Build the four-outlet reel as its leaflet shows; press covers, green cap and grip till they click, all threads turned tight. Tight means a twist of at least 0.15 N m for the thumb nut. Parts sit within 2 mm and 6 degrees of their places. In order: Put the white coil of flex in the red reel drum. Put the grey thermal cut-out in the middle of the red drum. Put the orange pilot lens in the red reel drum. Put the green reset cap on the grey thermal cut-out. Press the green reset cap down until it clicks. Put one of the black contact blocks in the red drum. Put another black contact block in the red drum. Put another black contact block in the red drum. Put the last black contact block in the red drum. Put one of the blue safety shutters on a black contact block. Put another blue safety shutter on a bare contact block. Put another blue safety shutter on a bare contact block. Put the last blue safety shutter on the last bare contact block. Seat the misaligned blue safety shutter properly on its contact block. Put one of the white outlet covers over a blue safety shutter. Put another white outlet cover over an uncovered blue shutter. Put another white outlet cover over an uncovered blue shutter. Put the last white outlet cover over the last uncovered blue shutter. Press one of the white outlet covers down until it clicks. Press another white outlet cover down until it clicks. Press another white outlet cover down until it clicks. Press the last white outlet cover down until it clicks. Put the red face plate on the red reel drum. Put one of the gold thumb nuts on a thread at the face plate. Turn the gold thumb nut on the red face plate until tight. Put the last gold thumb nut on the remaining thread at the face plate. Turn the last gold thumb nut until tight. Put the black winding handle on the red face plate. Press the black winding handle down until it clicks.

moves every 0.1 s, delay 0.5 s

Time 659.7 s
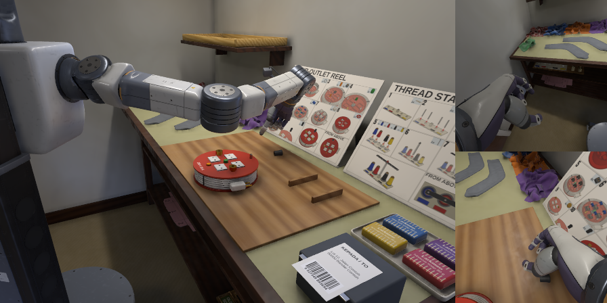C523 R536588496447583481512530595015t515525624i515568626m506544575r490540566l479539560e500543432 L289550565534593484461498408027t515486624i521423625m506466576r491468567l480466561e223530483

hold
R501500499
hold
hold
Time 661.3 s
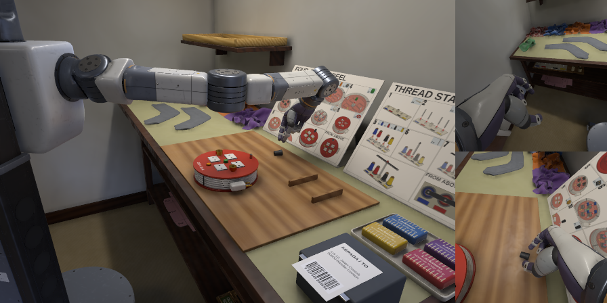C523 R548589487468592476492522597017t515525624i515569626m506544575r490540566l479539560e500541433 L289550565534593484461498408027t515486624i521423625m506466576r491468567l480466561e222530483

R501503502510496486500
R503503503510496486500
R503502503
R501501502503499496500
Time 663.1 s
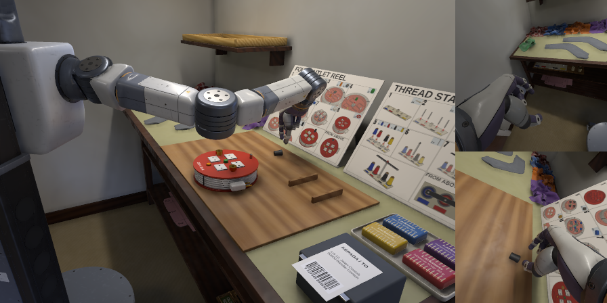C523 R549590489487599493488505599016t515526624i515569626m506544575r490540566l479539560e496547422 L289550565534593484461498408027t515486624i521423625m506466576r491468567l480466561e223531483

R498498497493502516500
R499498498496502510500
R500499500498501504500
R500500500
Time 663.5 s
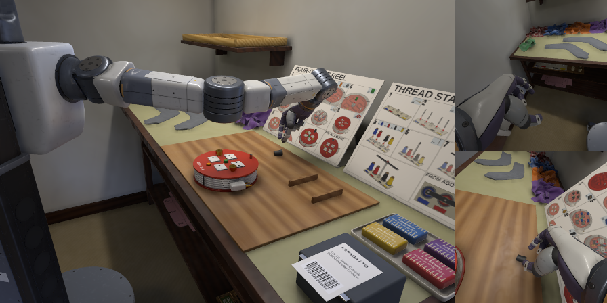C523 R548589488464592485490513599016t515526624i515569626m506544575r490540566l479539560e500541433 L289550565534593484461498408027t515486624i521423625m506466576r491468567l480466561e222531483

hold
hold
hold
R503503502504499495500t500499500
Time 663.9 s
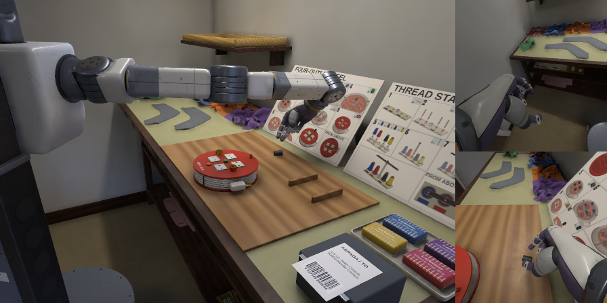C523 R547588487450585480490517598016t515526624i515569626m506544575r490540566l479539560e502537443 L289550565534593484461498408027t515486624i521423625m506466576r491468567l480466561e223531483

R507505503508497489500
R509507503511496484500
R510507503511496483500
R509507504511496484500
R509506504510496485500
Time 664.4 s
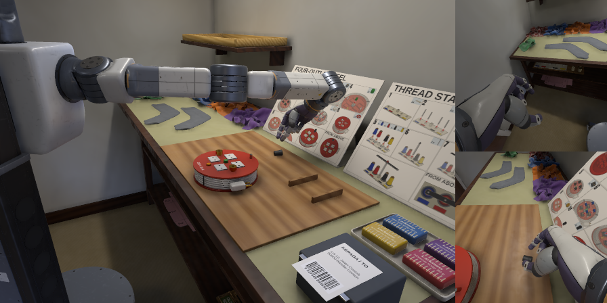C523 R547588488452586481490516598016t515526624i515569626m506544575r490540566l479539560e502537442 L289550565534593484461498408027t515486624i521423625m506466576r491468567l480466561e223531483

R506504503507498490500
hold
R500500501501500499500
hold
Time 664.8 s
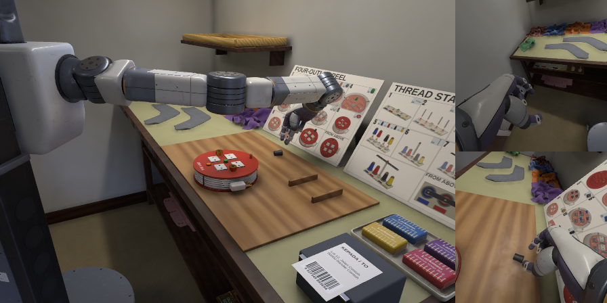C523 R552591489472596491487505599017t515525624i515569626m506544575r490540566l479539560e500541433 L289550565534593484461498408027t515486624i521423625m506466576r491468567l480466561e223531483

hold
hold
hold
R498498499495501505500t500501500
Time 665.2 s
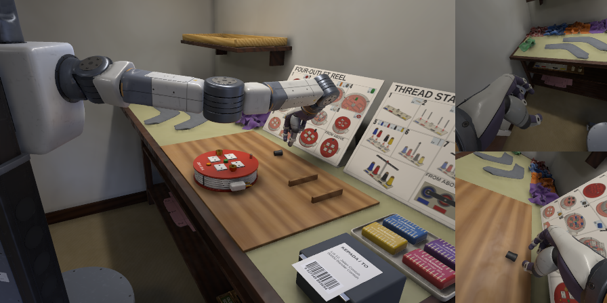C523 R554592490481598497485500599017t515525624i515569626m506544575r490540566l479539560e499543429 L289550565534593484461498408027t515486624i521423625m506466576r491468567l480466561e223531483

R495496498489503510500
R493495499486504512500
R493496499485504512500
R493496498485504513500
R494495498485504513500
R494495498485504512500
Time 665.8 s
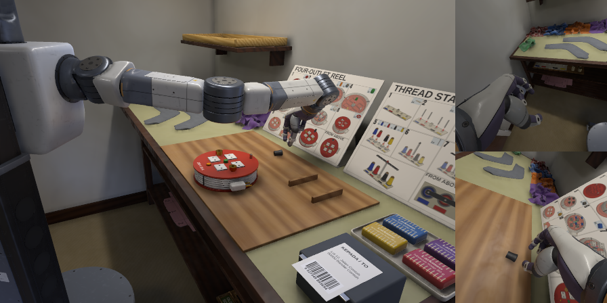C523 R553592490478597494486503599016t515525624i515569626m506544575r490540566l479539560e500541432 L289550565534593484461498408027t515486624i521423625m506466576r491468567l480466561e222531483

R494496498486503511500
R495498499491502508500
hold
hold
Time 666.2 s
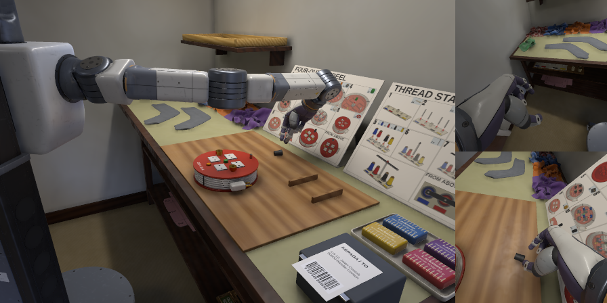C523 R549590488461589477489520597016t515526624i515569626m506544575r490540566l479539560e502536443 L289550565534593484461498408027t515486624i521423625m506466576r491468567l480466561e223531483

hold
hold
hold
R500506500500500498500
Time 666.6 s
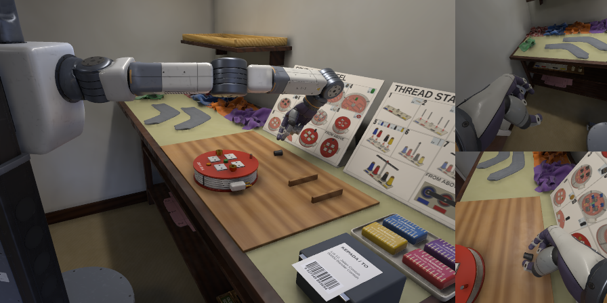C523 R547588488449579466489534594016t515526624i515569626m506544575r490540566l479539560e503534453 L289550565534593484461498408027t515486624i521423625m506466576r491468567l480466561e223531483

R500512499500501495500
R499517499501501494500
R499518499501502494500
R500518499501501496500
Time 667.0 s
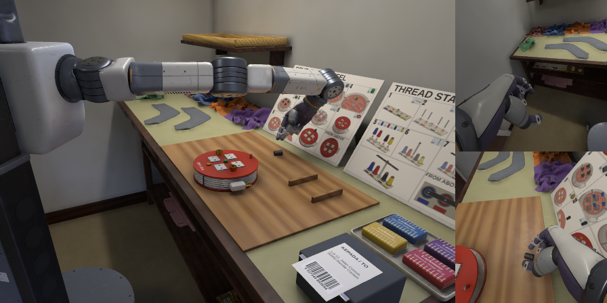C523 R547588488448579466489534594016t515526624i515569626m506544575r490540566l479539560e503534453 L289550565534593484461498408027t515486624i521423625m506466576r491468567l480466561e223531483

R501516499
R501514500500500499500
R500512500
R500508500
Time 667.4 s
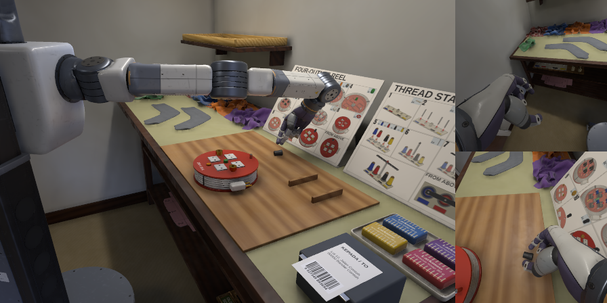C523 R547594487453582467493534594016t515526624i515569626m506544575r490540566l479539560e502536446 L289550565534593484461498408027t515486624i521423625m506466576r491468567l480466561e223531483

hold
hold
hold
Rt500505500i500496500
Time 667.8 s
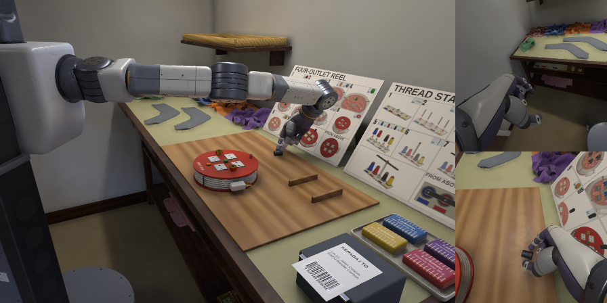C523 R547600487455583467494534594016t515526624i515569626m506544575r490540566l479539560e502537445 L289550565534593484461498408027t515486624i521423625m506466576r491468567l480466561e223531483

hold
Ri500496500
Rt500504500i500495500
Rt500504500
Rt500504500i500495500
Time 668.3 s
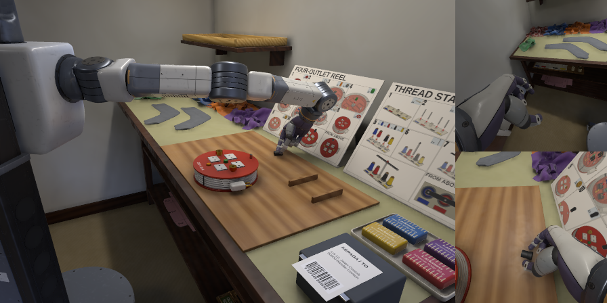C523 R547600487455583468494533594014t515526624i516567625m506544574r490540566l479539560e502537446 L289550565534593484461498408027t515486624i521423625m506466576r491468567l480466561e222531483

Rt500501500i500498500
Rt501505498i501494498m500500499r500500499l500500499
Rt501509497i502490497m500500497r500500497l500500497
Rt501510497i501490497l501500497
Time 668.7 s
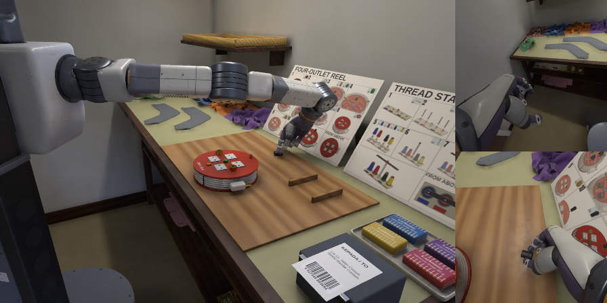C523 R547600487455583467494534594006t515532624i516562626m506544574r490540566l479539560e502537446 L289550565534593484461498408027t515486624i521423625m506466576r491468567l480466561e223531483

R500495500t501511497i501490497m500500497r500500497
R500487500m500500497r500500497l501501497
R498479500500500499500t501511497m500500497
R495474499500500496500i502490497m500500497r500500497
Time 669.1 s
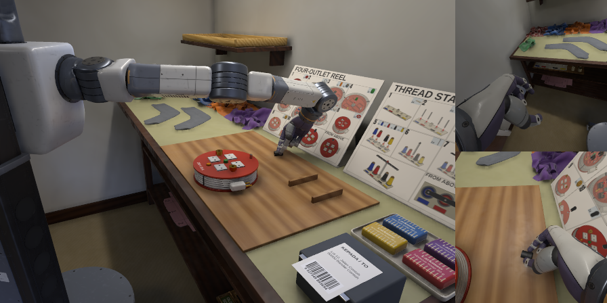C523 R547600487455583467494534594005t515532624i516560625m506544573r490540565l479539559e502537446 L289550565534593484461498408027t515486624i521423625m506466576r491468567l480466561e223531483

R494477497501500491500t501512497m500500497r500500497l500500498
R494485497501501485500m500500497l500500498
R494494498501501481500i501489496m500500497r500501498l500500498e489512458
R494497499502501480500e487513461
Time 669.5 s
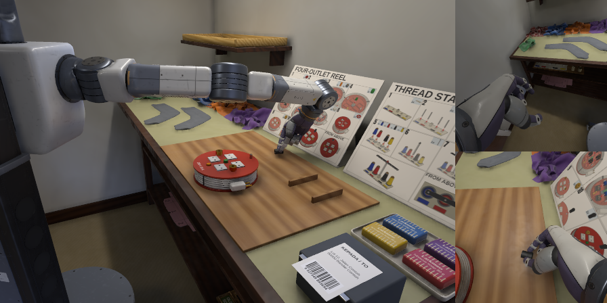C523 R547596487455583467494534594004t515533624i516560625m506544570r490540561l479540555e502537444 L289550565534593484461498408027t515486624i521423625m506466576r491468567l480466561e223531483

R494497498502501480500m500500497r499501499l500501499e486511464
R494497498503501480500
R494498498502501479500m500501498r499501499l500501499
R493499498502501479500
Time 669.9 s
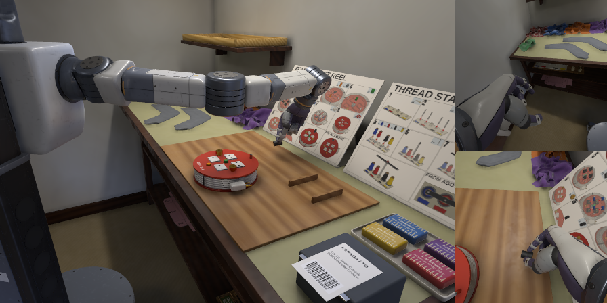C523 R545590486470590468501533594004t515534624i516560626m506544566r490540558l479540553e499542429 L289550565534593484461498408027t515486624i521423625m506466576r491468567l480466561e223531483

R492500498502501480500
R492501497502501480500r500502499l500501499
R493501497501501480500e484509477
R493501498502502480500
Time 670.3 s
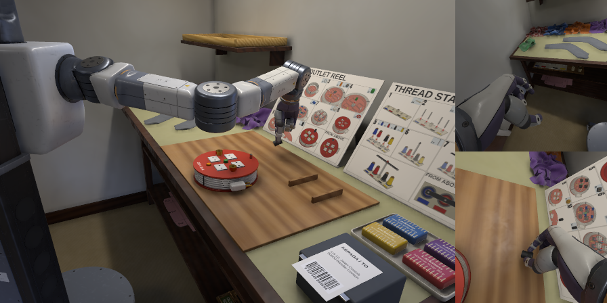C523 R544589486496596471511529595004t515533624i516560625m506544563r490541557l478541552e494545416 L289550565534593484461498408027t515486624i521423625m506466576r491468567l480466561e223531483

R494502498502502480500
R494502498502501479500
R494502498501501479500
R494503498501501480500e486509486
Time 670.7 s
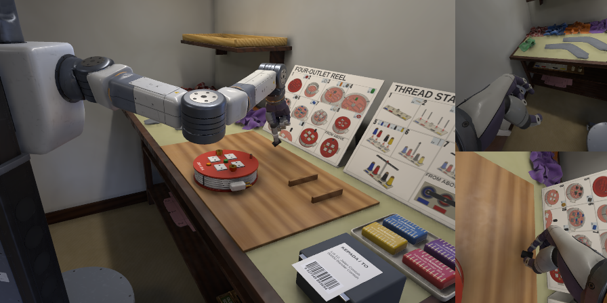C523 R542589485522594473519523595004t515533624i516560625m506545563r490543556l478542551e487548406 L289550565534593484461498408027t515486624i521423625m506466576r491468567l480466561e223531483

R494503499502501480500e486512488
R495504499502501479500e486514489
R494506498502501480500e486514490
R494509497501501482500e487515492
